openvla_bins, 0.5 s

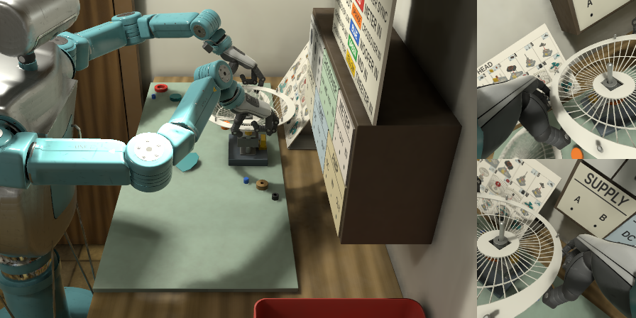R 41 -63 1425, -2 71 70, 100 -5 8, 40, tips 14 9 116, 15 84 117, 6 44 74. L 16 -195 1632, 1 94 35, -99 5 -9, 40, tips 15 -9 115, 15 -84 116, 6 -44 74. Base. Camera 1671, 1 -84 -54

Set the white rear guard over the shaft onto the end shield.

128 129 131 128 129 129 104 128 128 128 128 128 128 128 128 128 131 129 130 128 129 129 104 128 128 128 128 127 128 128 128 128 128 128 128
